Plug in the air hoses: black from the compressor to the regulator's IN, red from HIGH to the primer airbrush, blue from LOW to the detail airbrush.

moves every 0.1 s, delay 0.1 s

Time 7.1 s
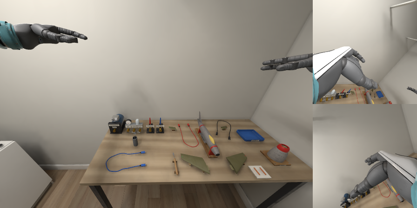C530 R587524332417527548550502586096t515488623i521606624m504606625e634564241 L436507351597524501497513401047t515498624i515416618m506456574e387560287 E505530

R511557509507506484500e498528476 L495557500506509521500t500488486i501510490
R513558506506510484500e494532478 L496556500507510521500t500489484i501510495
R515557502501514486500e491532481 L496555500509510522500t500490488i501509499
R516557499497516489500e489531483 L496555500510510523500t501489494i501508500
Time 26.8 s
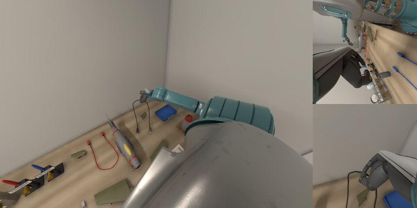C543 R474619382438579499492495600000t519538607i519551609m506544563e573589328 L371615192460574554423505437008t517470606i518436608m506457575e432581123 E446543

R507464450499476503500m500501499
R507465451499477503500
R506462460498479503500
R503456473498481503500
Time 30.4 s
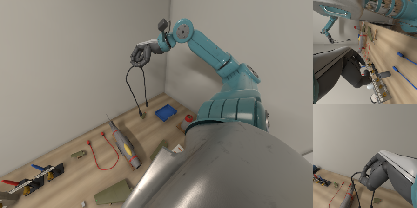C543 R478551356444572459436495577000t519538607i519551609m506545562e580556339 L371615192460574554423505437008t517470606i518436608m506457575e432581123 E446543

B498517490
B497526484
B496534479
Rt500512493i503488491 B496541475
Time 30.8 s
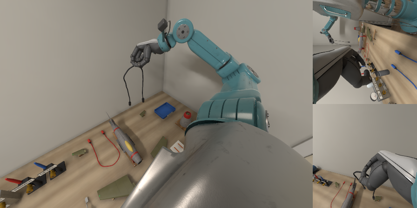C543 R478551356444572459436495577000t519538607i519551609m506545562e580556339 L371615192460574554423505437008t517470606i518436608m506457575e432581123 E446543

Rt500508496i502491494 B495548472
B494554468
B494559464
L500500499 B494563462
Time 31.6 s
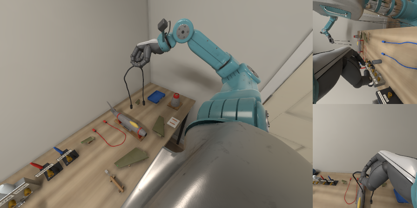C543 R478551356444572459436495577000t519538607i519551609m506545562e580556339 L371615192460574554423505437008t517470606i518436608m506457575e432581123 E446543

B493569459
B494566460
B495563462
B495559464
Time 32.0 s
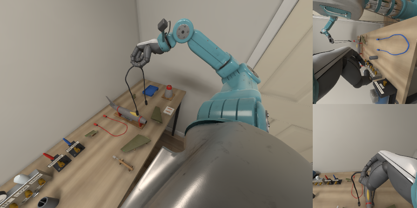C543 R478551356444572459436494577000t519538607i519551609m506545562e580556339 L371615192460574554423505437008t517470606i518436608m506457575e432581124 E446543

B494554468
B495548471
B496541475
B496534479
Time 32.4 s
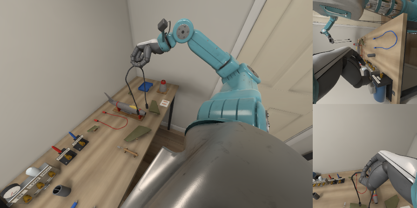C543 R478551356444572459436494577000t519538607i519551609m506545562e580556339 L371615193460574554423505437008t517470606i518436608m506457575e432581124 E446543

B497526484
B498518489
B499509495
hold
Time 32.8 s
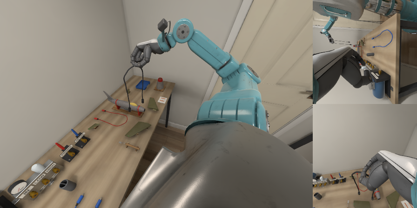C543 R478551356444572459436495577000t519538607i519551609m506545562e581556339 L371615193460574554423505437008t517470606i518436608m506457575e432581124 E446543

hold
hold
hold
hold
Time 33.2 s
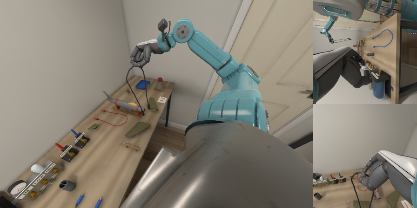C543 R478551356444572459436495577000t519538607i519551609m506545562e580556339 L371615192460574554423505437008t517470606i518436608m506457575e432581123 E446543

hold
hold
hold
hold
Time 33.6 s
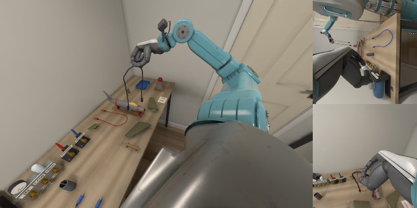C543 R478551356444572459436495577000t519538607i519551609m506545562e580556339 L371615192460574554423505437008t517470606i518436608m506457575e432581123 E446543

E509501
E531501
E563501
E595501
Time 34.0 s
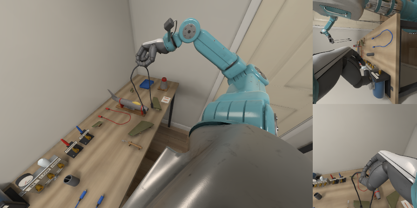C543 R492551358440572465445495583000t519538607i519551609m506545562e592556330 L368615207466574558416505445008t517470606i518436608m506457575e421581131 E452543

E623501
E640502
E646502
E639502
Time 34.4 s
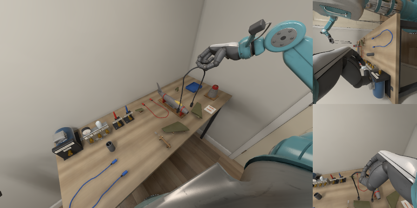C544 R562551343431572503498495600000t519538607i519551609m506545562e631555265 L376615282503574567400505499008t517470606i518436608m506457575e381581190 E484544

E621501
E592501
E557501
hold
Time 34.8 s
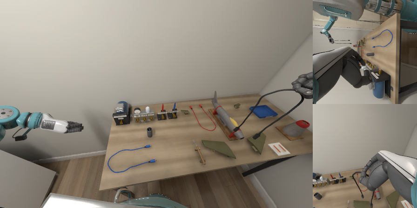C544 R605550306439572532542495591000t519538607i519551609m506545562e634555205 L411615331532574559409505542008t517470606i518436608m506457575e376581246 E510544

hold
hold
hold
hold
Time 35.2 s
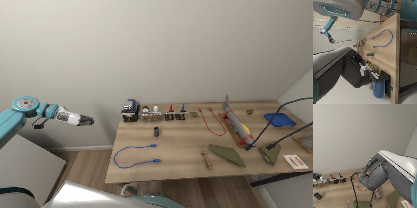C544 R608550302440572535545495589000t519538607i519551609m506545562e633555200 L415614334534574558411505545008t517470606i518436608m506457575e376581250 E512544

hold
hold
hold
hold
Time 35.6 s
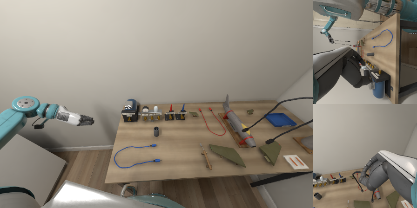C544 R608550302440572535545495589000t519538607i519551609m506545562e633555200 L415614334534574558411505546008t517470606i518436608m506457575e376581250 E512544

hold
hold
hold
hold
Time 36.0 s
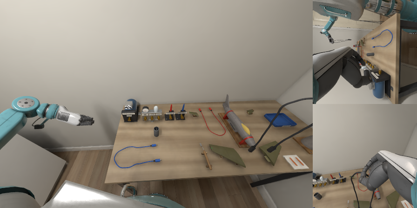C544 R608550302440572535545495589000t519538607i519551609m506545562e633555200 L415614334534574558411505546008t517470606i518436608m506457575e376581250 E512544

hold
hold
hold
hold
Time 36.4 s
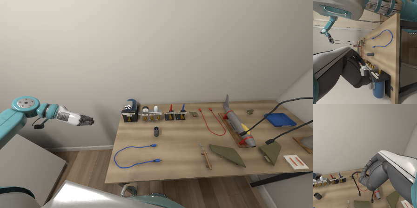C544 R608550302440572535545495589000t519538607i519551609m506545562e633555200 L415614334534574558411505546008t517470606i518436608m506457575e376581250 E512544

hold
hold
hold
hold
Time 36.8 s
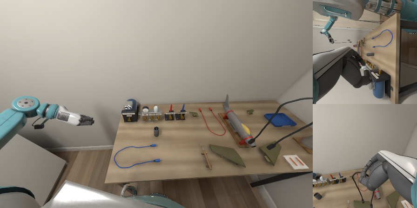C544 R608550302440572535545495589000t519538607i519551609m506545562e633555200 L415614334534574558411505546008t517470606i518436608m506457575e376581250 E512544

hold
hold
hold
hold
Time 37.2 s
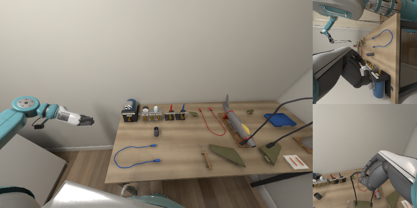C544 R608550302440572535545495589000t519538607i519551609m506545562e633555200 L415614334534574558411505546008t517470606i518436608m506457575e376581250 E512544

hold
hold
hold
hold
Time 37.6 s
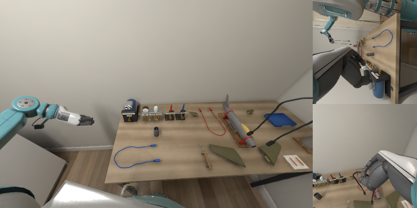C544 R608550302440572535545495589000t519538607i519551609m506545562e633555200 L415614334534574558411505546008t517470606i518436608m506457575e376581250 E512544

Re500505503
Re500509506
Re500510507
Re499513509
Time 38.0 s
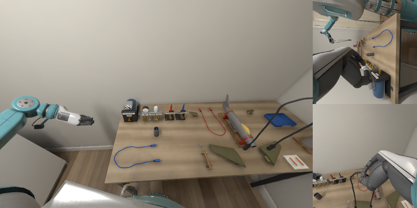C544 R608550302440572535545495589000t519538607i519551609m506545562e633558202 L415614334534574558411505545008t517470606i518436608m506457575e376581250 E512544

Re499513509
Re499513510
Re499514511
Re498517514
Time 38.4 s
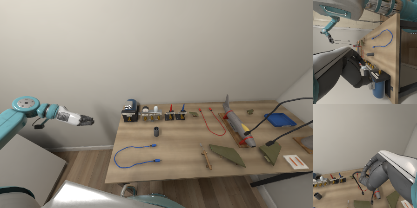C544 R608550302440572535545495589000t519538607i519551609m506545562e633564207 L415614334534574558411505545008t517470606i518436608m506457575e376581250 E512544

Re497518516
Re496519518
Re495519520
R494501503e495515519
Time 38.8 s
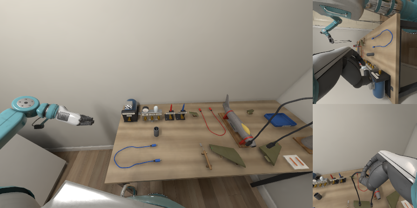C544 R608550302440572535545495589000t519538607i519551609m506545562e631572214 L415614334534574558411505546008t517470606i518436608m506457575e376581250 E512544

R483502508500499500500e499504513
R473503512500498500500
R468504512500497500500
R465503512500497500500t500509495
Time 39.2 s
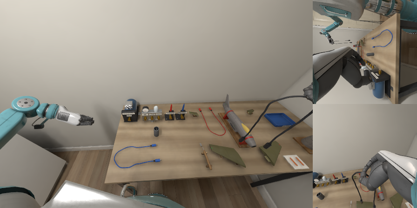C544 R598551306439572533543495590000t519538607i519551609m506545562e631571218 L415614334534574558411505545008t517470606i518436608m506457575e376581250 E512544

R461503514500496501500t500510494i502489492
R455504516500495501500t500512493i503488491e502490522
R447506519501494501500t500513492i503487490e496500538
R440506522501492501500t500515491i503485489e489510552
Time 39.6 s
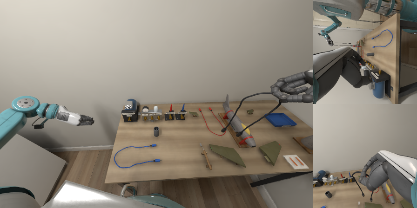C544 R576554313436572528535495593000t519538607i519551609m506545562e632567228 L415614334534574558411505545008t517470606i518436608m506457575e376581251 E512544

R435507523500492502500t501516490i504484488e480515561
R433507523500491502500
R433508523501491501500
R433509524501490501500
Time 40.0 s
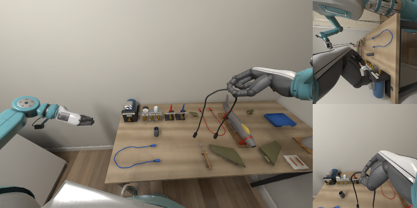C544 R552557321432571521525495597000t519538607i519551609m506545562e621573253 L415615334534574558411505545008t517470606i518436608m506457575e376581250 E512544

R433509523500490501500
R433509523500490501500
R434510522500490501500
R434512522501490502500
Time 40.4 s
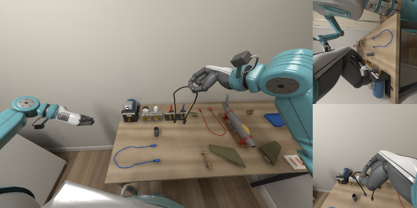C544 R523561330429570510510496599000t519538607i519551609m506545562e603576272 L415615334534574558411505545008t517470606i518436608m506457575e376581250 E512544

R434513522501491502500
R434515522500491502500e455502524
R435518521500491502500e457498520
R438523520500491502500e458500515
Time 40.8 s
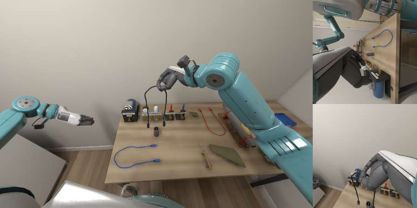C544 R495567339427569500496496600000t519538607i519551609m506545562e584576283 L415615334534574558411505545008t517470606i518436608m506457575e376581250 E512544

R443527519501492501500
R450530517501494501500
R458530514500495502500e470502504
R466529511500495502500e481493505
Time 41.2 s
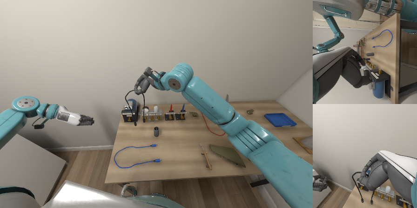C544 R473578345427568492485495599000t519538607i519551609m506545562e568577287 L415615334534574558411505545008t517470606i518436608m506457575e376581250 E512544

R472524510500496501500e487487506
R478521509500498501500e489487506
R485520507500499501500e492491504
R491523502500499501500e497496502
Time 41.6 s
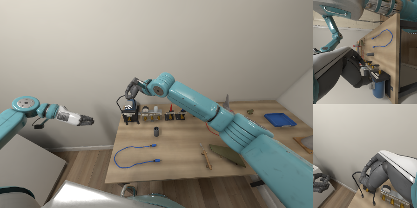C544 R463588348427567489480495598000t519538607i519551609m506545562e562571289 L415615334534574558411505545008t517470606i518436608m506457575e376581250 E512544

R496530493t501515490i504485488e505501499
R500535480t500511494i503489492e514507497
R502533462500499500500t500508496i502491494e520519491
R503531448e521532483
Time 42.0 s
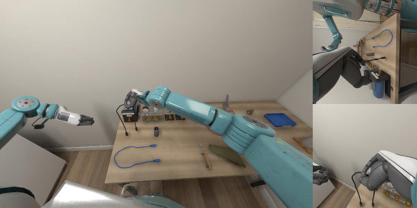C544 R462601340427567488479495598000t519538607i519551609m506545562e567575288 L415614334534574558411505545008t517470606i518436608m506457575e376581250 E512544

R503530443e518539477
R503532445t500510494i502490492e514540473
R503537448t500511493i503489491e511539470
R503541451t500511494i502489492e508537468
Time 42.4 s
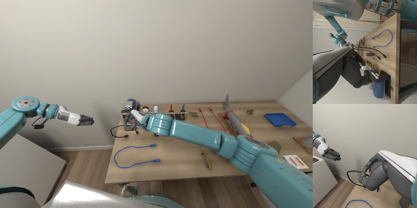C544 R463617314427567488479495598000t519538607i519551609m506545562e573591277 L415615334534574558411505546008t517470606i518436608m506457575e376581250 E512544

R502545454t499508496i501491494e506536465
R502547457e504534462
R502550459500500500500e502531460
R502552464e501527460
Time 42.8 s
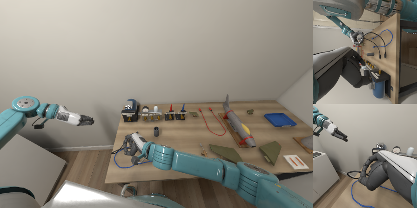C544 R464634298427567488479494598000t520538607i522551609m506545562e575606261 L415614334534574558411505546008t517470606i518436608m506457575e376581250 E512544

R502554469t498508495i499492494e498523461
R501553476e495519466
R500548484t498509495i499491493e492515472
R500540490t499511494i501489492e490510479
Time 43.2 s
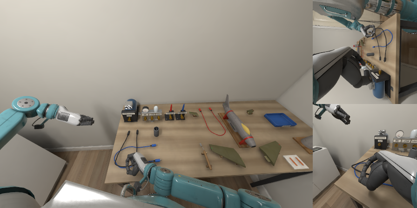C544 R464656288427567488479495598000t520538607i520551609m506545562e573614246 L415614334534574558411505545008t517470606i518436608m506457575e376581250 E512544

R501530495t499512493i501488491
R501519498t500514492i502487490
R500509500t500510494i502490492
Rt500508495i502491494
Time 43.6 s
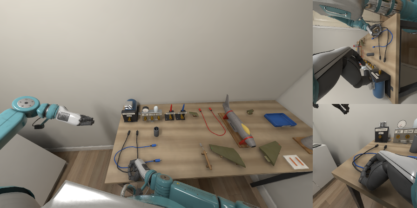C544 R465665286427567488479495598000t519538607i519551609m506545562e570616242 L415615334534574558411505546008t517470606i518436608m506457575e376581251 E512544

hold
hold
Rt500507496i502493495m500500501
R500499499t499499499i500503497m500498503
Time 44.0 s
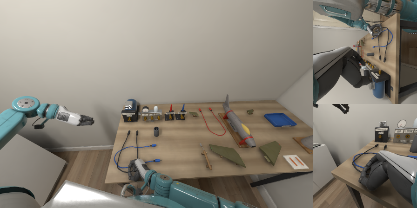C544 R465665286427567488479495598000t519538607i520551609m506545562e570616242 L415615334534574558411505546008t517470606i518436608m506457575e376581251 E512544

R501499498t498489501i498515499m500500507
R501499498t497485501i496520499m500499510
R500497498i496517501m500500509
R500495498t499492501i498508500
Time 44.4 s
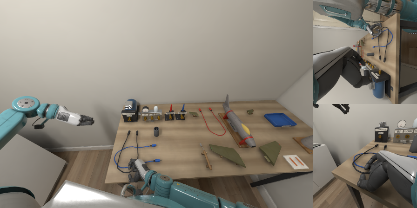C544 R465664286427567488479495598016t517525608i517569608m506543572e571616242 L415615334534574558411505546008t517470606i518436608m506457575e376581250 E512544

R501491498t499497499
R501485498
R500477499
R500473500t501503499i501497500
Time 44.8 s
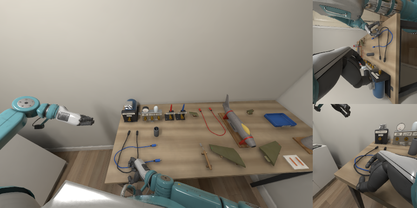C544 R465658285427567488479495598020t516522607i517571608m506544574e573615243 L415615334534574558411505546008t517470606i518436608m506457575e376581251 E512544

R500475500i500498499e507495511
R500479500t501507498i501493498m500500498e505495510
R500488500t500501500i500499500m499500500e503497506
Rt500504499i501495499m500500499
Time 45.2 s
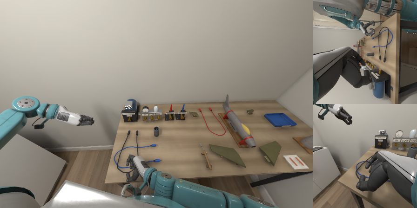C544 R465649285427567488479495598013t517527606i517567607m506544574e575614246 L415615334534574558411505546008t517470606i518436608m506457575e376581250 E512544

Rt500498501i500501501m500500501
Rt500501500i500497500m501500500
Rt500498501i499502501m500500501
R502496507t500503501i500498501 L506504500500499500500
R506490518t500503499i500497499m500500499 L516511500499497500500
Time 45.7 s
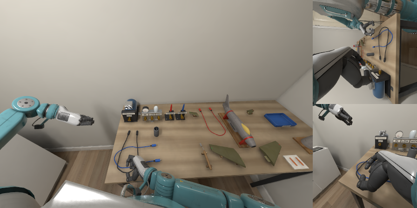C544 R465649286427567488479495598013t517527606i517566608m506543574e576613247 L416615334534574558411505545008t517470606i518436608m506457575e376581250 E512544

R512483532t500502500i500498500m499500500 L529520501497493500500
R518476544t500502499i500497499m500500499 L541528501496488501500
R521472551t501508497i502492497m500500498e517469542 L549533501495485501500
R522471554t501500500i500499500m500500501e517463543 L552534500494482501500
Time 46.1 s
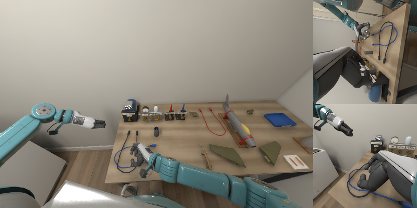C544 R472640302427567488479495598006t517532605i518562607m506543573e581604260 L431626335524578558405506531008t517470606i518436608m506457575e380587249 E512544

R521471555t500499501i499502501e514459540 L552534501493481501500
R521470555 L552534500493480500500e522527506
R522470555 L552534501494481500500e533537504
R522471555i500501500 L551534501495482500500e543542501
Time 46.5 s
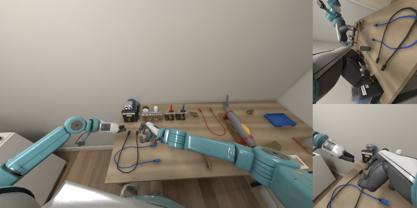C544 R481627325427567488479495598007t518531606i518563608m506543574e586586276 L452641335507584554400506503008t517470606i518436608m506457575e389597251 E512544

R521471553 L545531503496485500500e546538500
R519472550 L535529503497489500500e541530499
R517475545499500500500 L524524502498494501500e531520500
R514480538 L513517502499497501500
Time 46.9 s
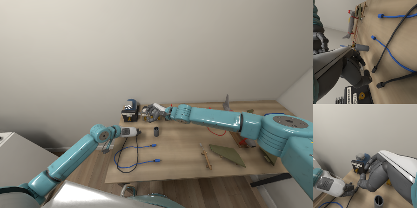C544 R488616346427567487479495598008t518531606i518564607m506543574e584560289 L467653336498586551401505486008t517470606i518436608m506457575e405610251 E512544

R513482533501501500500e460430517 L505511502
R513483531e465455507 L502510501
R513484529e473477503 L502508501500500500500
R514482533e475490503
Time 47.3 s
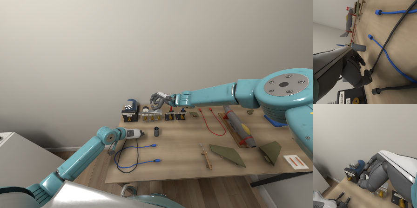C544 R495608361426567488479494598008t518531606i518564607m506543574e569539293 L469658337497586550401505485008t517470606i518436608m506457575e408612251 E512544

R514482534e479499502
R511484529e486506501
R507490519e492510502
R504496509e498507501
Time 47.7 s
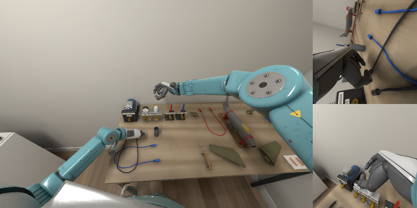C544 R499602371427567488479494598008t518531606i518564607m506543574e563541294 L469657337497586550401505485008t517470606i518436608m506457575e408612251 E512544

Re500503501
R500500501
hold
L500501500
L500504502
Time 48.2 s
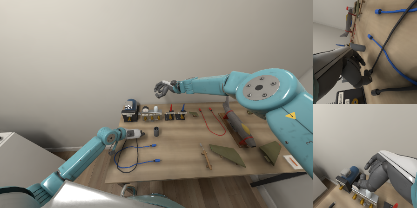C544 R499602372427567488479494598008t518531606i518564607m506543574e562541294 L469658337497586550401505485008t517470606i518436608m506457575e408612251 E512544

L500507503500499500500
L500509504
L500510504
L500510503
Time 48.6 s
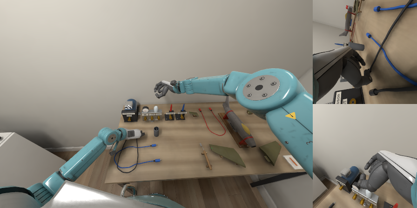C544 R499602372427567488479494598008t518531606i518564607m506543574e562541294 L469661338496586550401505484008t517470606i518436608m506457575e409612252 E512544

L500510502499499500500
L500509501
L500507501500500500500t500499500i500502500
L499504501t500495500i500505500
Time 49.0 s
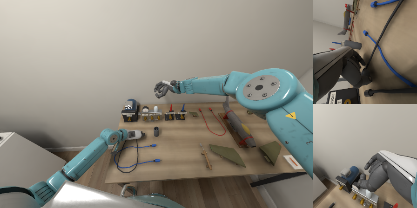C544 R499602372427567488479494598008t518531606i518564607m506543574e562541294 L469665339496587550402505483008t517470606i518436608m506457575e410613253 E512544

L499502501i500505500
L500502500i500505500
Li501505500
Li501505500
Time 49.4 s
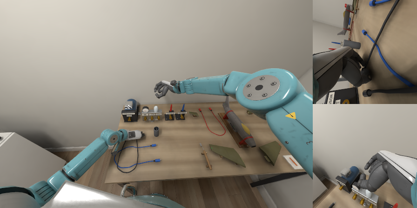C544 R499602372427567488479494598008t518531606i518564607m506543574e562541294 L469665339496586550402505483001t517465606i518441608m506457575e410613253 E512544

Lt501498500i501505500
R500500500 Lt500498500i500505500
Lt500499500i500503500
Lt500499499i500502499m500500499
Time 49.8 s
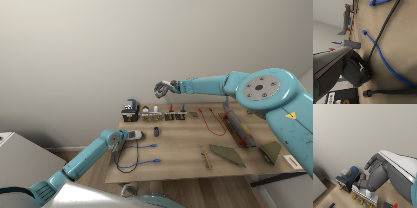C544 R499602372427567488479494598008t518531606i518564607m506543574e562541294 L469665339496586550402505483000t517464606i519445608m506457575e410613253 E512544

Lt501496497i501505497m500500497
Lt501494496i501507496
Lt501494497m500500497
Lm500500497
